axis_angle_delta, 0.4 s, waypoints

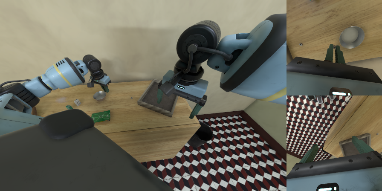R 426 70 1045, 0 0 -100, 0 100 0, 110. L 457 528 882, 13 2 -99, -15 99 0, 9. Camera 183 45 1313, 60 39 -70, 55 -84 0

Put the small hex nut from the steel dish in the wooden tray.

right position: 0.0 0.0 0.0
left position: 7.8 -14.3 -0.2; rotation: -0.05 0.01 -1.00 5.1; gripper: 0.0
